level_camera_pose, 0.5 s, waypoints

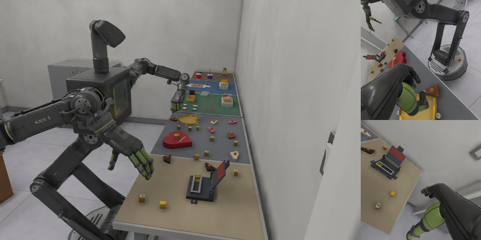R -134 408 606, 0 100 -1, 99 0 -16, 96, tips 15 -12 123, 21 106 124, 4 106 125, -13 107 122, -28 104 102. L -16 552 1464, 0 100 -1, 39 0 92, 12, tips 18 -28 107, 17 -66 107, 6 -43 74, -10 -40 66, -21 -39 59. Base. Camera 611, 1 38 92, 100 -3 0
R466602401500600499599500484096t500500500i500500500m500500500r500500500l500500500 L496638616500600499539500592012t500500500i500500500m500500500r500500500l500500500 B500500500

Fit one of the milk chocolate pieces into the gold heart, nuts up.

L494650617501600499539500592012i500501500
